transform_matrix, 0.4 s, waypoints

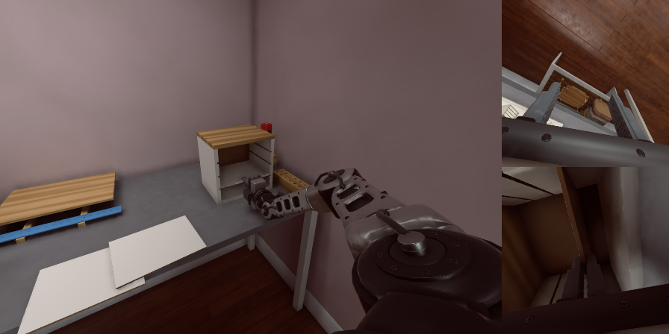R 575 -644 828, 91 -41 0, 0 0 -100, 7. L 556 533 957, 16 -1 -99, -1 100 -1, 70. Base. Head -52 25. Camera 97 -73 1243, 56 -71 -43, -79 -62 0
right matrix: -0.408 0.003 0.913 0.575 -0.913 -0.001 -0.408 -0.644 0.000 -1.000 0.003 0.828; gripper: 0.007
left matrix: -0.986 -0.009 0.164 0.556 -0.010 1.000 -0.006 0.533 -0.164 -0.008 -0.986 0.957; gripper: 0.070
base: 0.000 0.000 0.000
head: -0.905 0.443

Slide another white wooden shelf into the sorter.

right matrix: -0.406 0.014 0.914 0.574 -0.914 -0.006 -0.406 -0.642 0.000 -1.000 0.015 0.829; gripper: 0.026
left matrix: -0.987 -0.008 0.163 0.555 -0.009 1.000 -0.004 0.534 -0.163 -0.006 -0.987 0.957
